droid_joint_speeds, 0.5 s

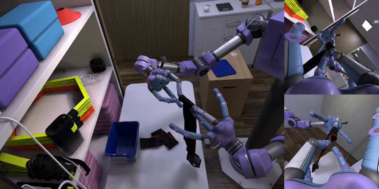R joints 53 18 66 144 -126 96, 700 -170 519, 0 99 -14, 92 -6 -38, 14, tips 0 -18 178, 145 0 158, 0 16 177, -145 0 158. L joints 46 -5 71 125 -101 161, 698 -55 537, 0 -99 17, 24 17 96, 0, tips 0 5 181, 115 0 177, 4 -13 182, -115 0 177. Camera 1078 303 1140, -30 -66 -69, -83 54 -15

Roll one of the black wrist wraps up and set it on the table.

[0.02, 0.00, -0.02, -0.01, 0.00, -1.78, 0.93, 0.000, 0.002, -0.001, 0.001, 0.000, -0.001, 0.000, 0.001, 0.001, -0.002, 0.000, 0.000, 0.00, 0.00, 0.00, 0.00, 0.00, 0.00, 1.00, 0.000, 0.000, 0.000, 0.000, 0.000, 0.000, 0.000, 0.000, 0.000, 0.000, 0.000, 0.000]
